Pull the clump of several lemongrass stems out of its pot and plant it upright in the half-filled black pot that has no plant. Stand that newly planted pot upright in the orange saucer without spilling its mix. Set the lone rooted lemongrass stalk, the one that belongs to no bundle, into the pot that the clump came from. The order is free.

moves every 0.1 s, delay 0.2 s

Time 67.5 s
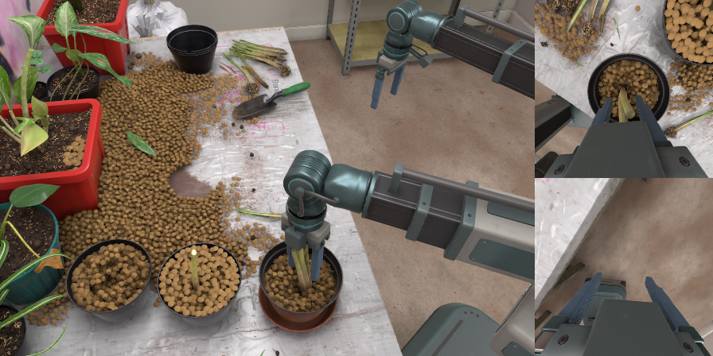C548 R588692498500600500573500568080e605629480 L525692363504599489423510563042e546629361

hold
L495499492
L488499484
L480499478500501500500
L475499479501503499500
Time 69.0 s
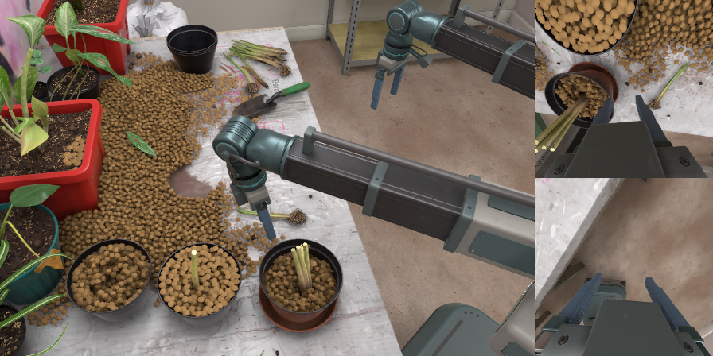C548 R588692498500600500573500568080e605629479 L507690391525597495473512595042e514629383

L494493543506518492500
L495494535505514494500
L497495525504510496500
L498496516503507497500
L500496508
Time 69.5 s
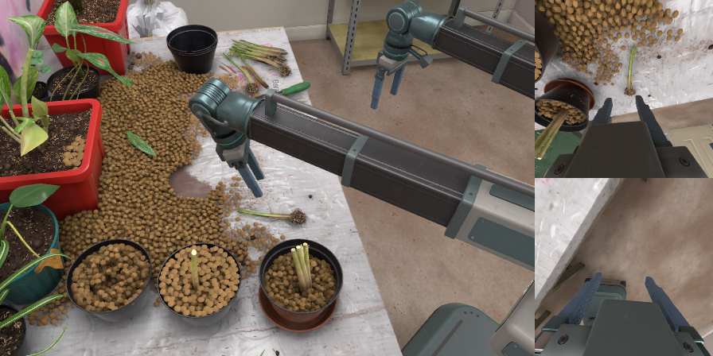C548 R588692498500600500573500568080e606629479 L503687418538592494510502599042e500629409

hold
L500498499500500500500
L500498499
hold
hold
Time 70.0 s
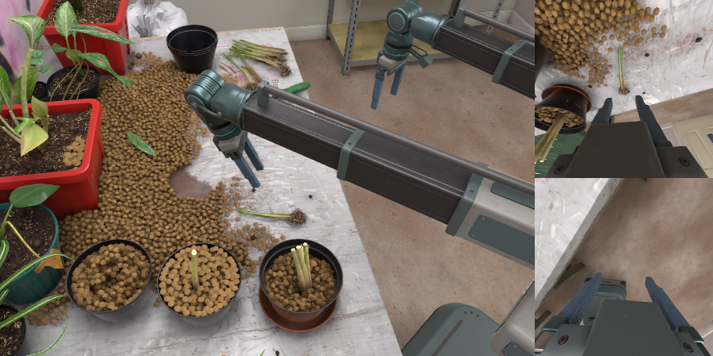C548 R589692498500600500573500568080e606629479 L502687421540591494515500599042e498629411

hold
hold
hold
hold
hold
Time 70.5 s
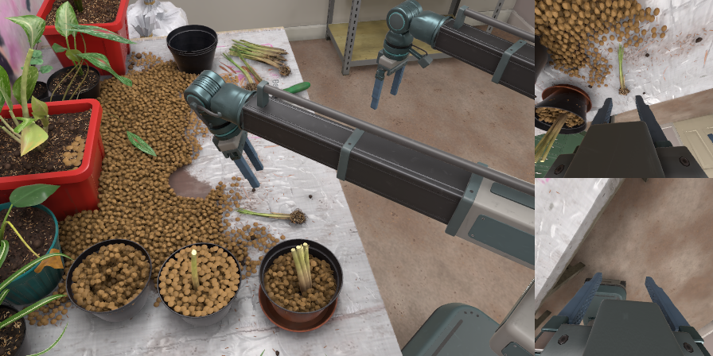C548 R588692498500600500573500568080e606629479 L502687421540591494515500599042e498629411

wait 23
R501502500e500504500 L501502500e500504500
R501508500e500510500 L501508500e500510500
R501515500e500517500 L501515500e500517500
R501521499e500520500 L501520500e501520500
R501526499e500522500 L501525499e503522499
R500527499e499522500 L500526499e503522499
R500527500e499521500 L500526499e502521500
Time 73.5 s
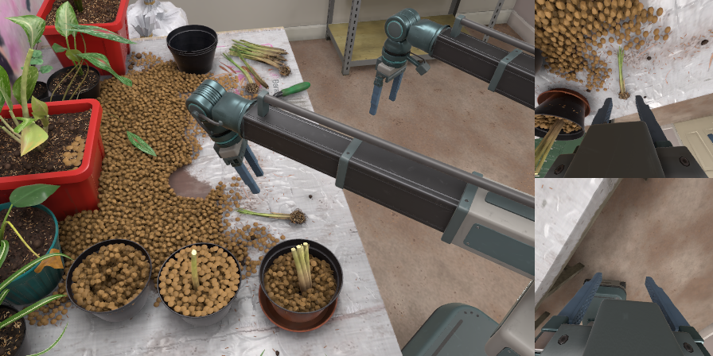C548 R589699498500600500573500568080e606636479 L502693421540591494515500599042e498636411

R501526500e500521501 L501524500e500521500
R501526500e500521500 L501524500e500521500
R501526499e500521500 L501524500e500521500
R501527499e500521500 L500525499e501521500
R500526500e500521500 L501524499e500521500
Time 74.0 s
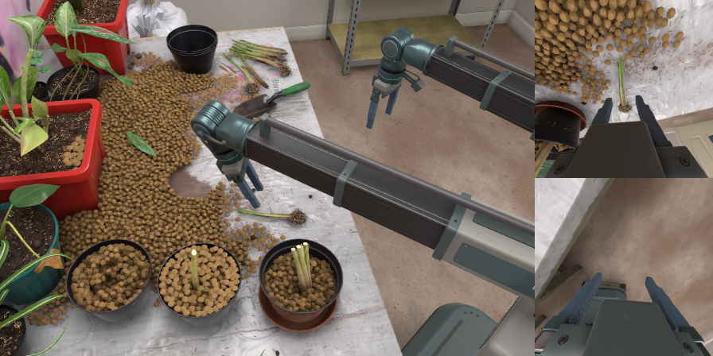C548 R589711498500600500573500568080e606648480 L502706421539592494515500599042e499648411

R500526500e499521501 L501524500e500521500
R501524500e500521500 L500522500e498521500
R501518499e500520500 L500516500e496520501
R501510499e500511500 L501508499e497511500
hold
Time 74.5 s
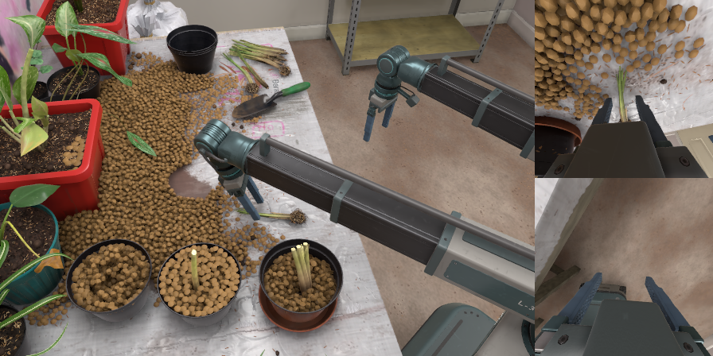C548 R589724498500600500573500568080e606661480 L502719421539592494515500599042e499661411

R500499500 L501499500
L501499500
hold
hold
hold
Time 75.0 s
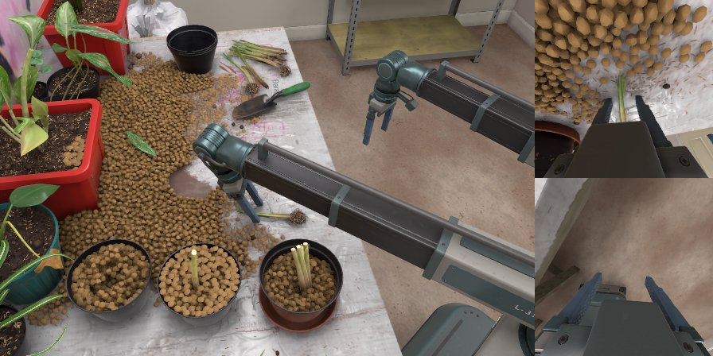C548 R589726498500600500573500568080e606663479 L502721421540591494515500599042e498663411

hold
hold
hold
hold
hold
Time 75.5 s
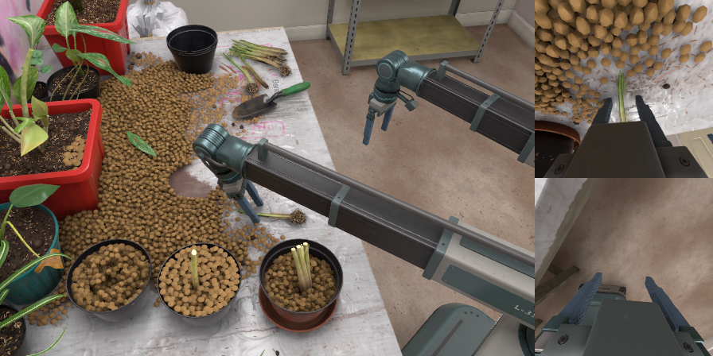C548 R589726498500600500573500568080e606663480 L502721421540591494515500599042e498663411

hold
hold
hold
hold
L500498500500500500496
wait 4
L501498499500500501496
hold
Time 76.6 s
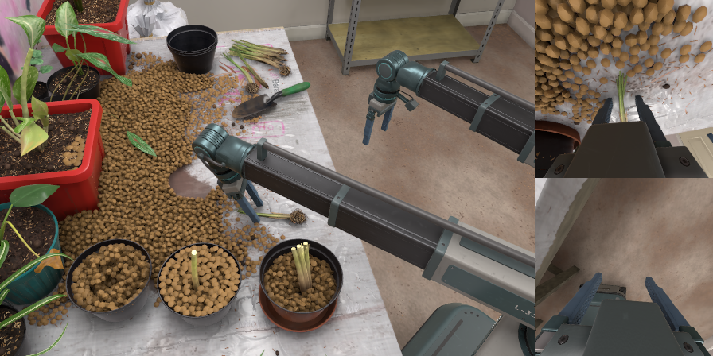C548 R589726498500600500573500568080e606663480 L502721421541591493515500599038e498663411

L501498499500500500496
hold
L501498499500500500496
hold
L501498500500500501496
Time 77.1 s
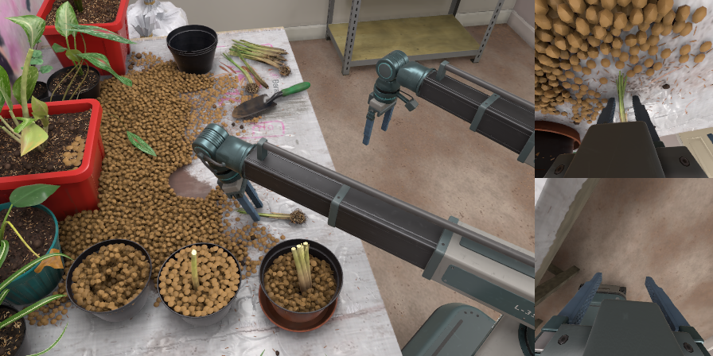C548 R589726498500600500573500568080e606663480 L502721421541591494515500599031e498663411

hold
L501498500500500500496
hold
L501498499500500500496
hold
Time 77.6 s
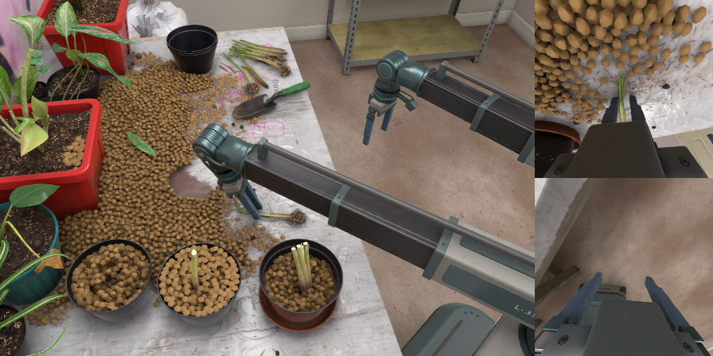C548 R589726498500600500573500568080e606663480 L502721421540591494515500599020e498663411

L501498499500500501496
hold
L501498500500500500497
hold
L501498499500500500497
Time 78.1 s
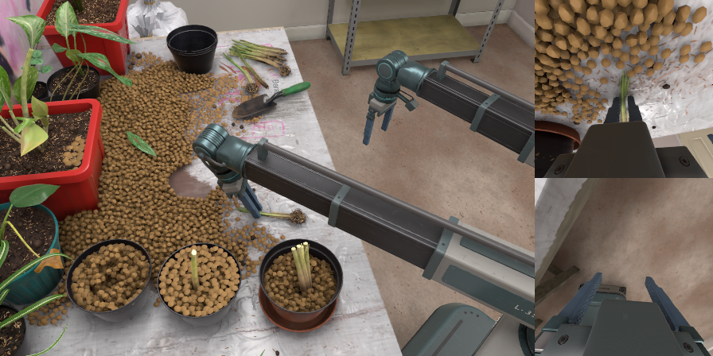C548 R589726498500600500573500568080e606663480 L502721421540591494515500599014e498663411

hold
hold
hold
L501498500500500501497
hold
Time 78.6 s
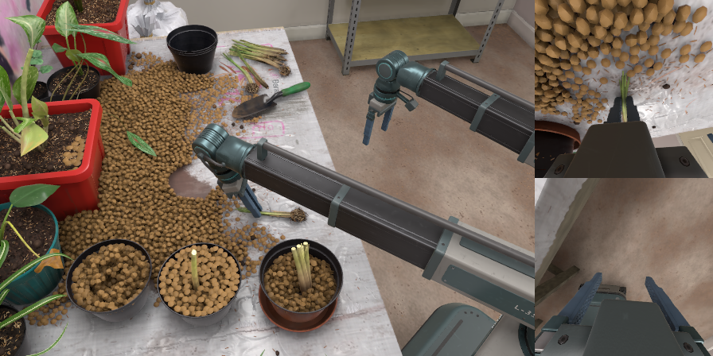C548 R589726498500600500573500568080e606663480 L502721421541591494515500599009e498663411

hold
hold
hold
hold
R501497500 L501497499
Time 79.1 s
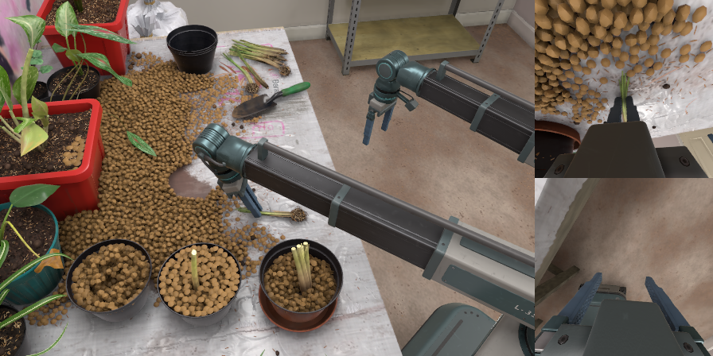C548 R589726498500600500573500568080e606663479 L502721421540591493515500599008e498663411

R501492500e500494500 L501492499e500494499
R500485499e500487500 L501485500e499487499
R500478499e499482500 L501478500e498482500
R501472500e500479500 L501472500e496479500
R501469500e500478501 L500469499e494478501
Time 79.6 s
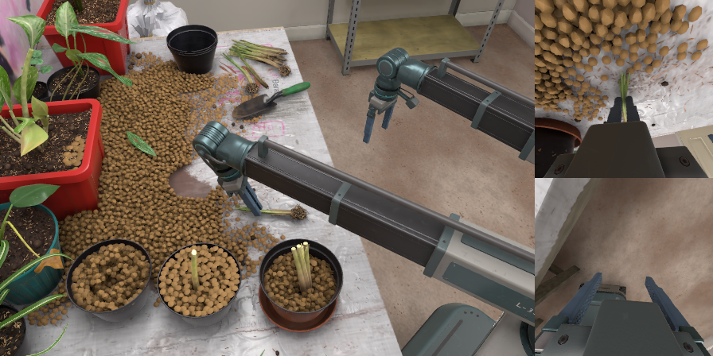C548 R589723498500600500573500568080e606660480 L502718421540591494515500599008e498660411

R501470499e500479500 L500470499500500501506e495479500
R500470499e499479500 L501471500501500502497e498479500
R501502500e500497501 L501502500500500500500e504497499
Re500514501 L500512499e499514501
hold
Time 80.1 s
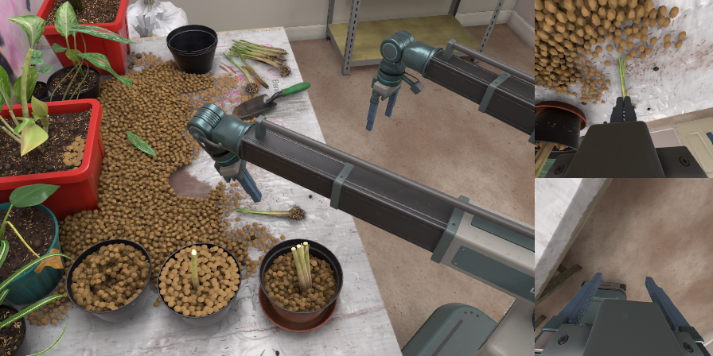C548 R589710498500600500573500568080e606648479 L502704421541591494515500599001e498648411

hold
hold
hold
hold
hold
